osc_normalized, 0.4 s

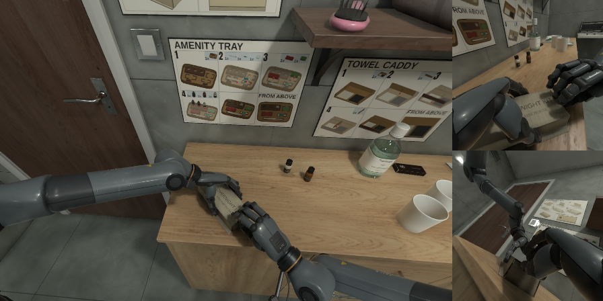R 387 -8 848, 58 64 -50, 36 35 87, 11, tips 18 42 122, 26 75 125, 6 63 125, -15 76 121. L 452 39 830, -38 -37 -85, -71 70 1, 71, tips 15 -4 124, 28 -91 125, 6 -92 124, -17 -93 121. Base. Camera 131 8 1387, 70 7 -71, 10 -100 0

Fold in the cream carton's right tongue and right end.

[-0.066, -0.075, 0.102, -0.002, 0.009, 0.000, 0.76, -0.014, -0.027, 0.009, 0.000, 0.000, 0.000, 0.000, 0.000, 0.000, 0.000, 0.000, 0.000, 0.000, 0.000, 0.000, 0.000, 0.000, 0.000, -0.17, 0.000, 0.000, 0.000, 0.000, 0.000, 0.000, 0.000, 0.000, 0.000, 0.000, 0.000, 0.000, 0.000, 0.000, 0.000]
